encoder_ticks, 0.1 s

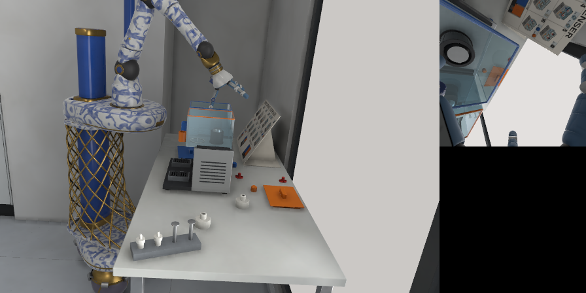R joints -1 15 7 119 39 17 -56, 566 115 1058, 51 27 -81, 71 39 58, 142, tips 0 -108 127, 95 55 129, -96 56 128. Torso joints 581. Base. Camera 1162 -1249 1349, -41 86 -32, 89 45 9
2039,2215,2126,3399,2491,2238,1410,142,0,-108,127,95,55,129,-96,56,128,581,0,0,2048

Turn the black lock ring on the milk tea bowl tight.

2041,2218,2130,3400,2494,2235,1405,142,0,-109,127,95,55,129,-95,56,129,581,0,0,2048
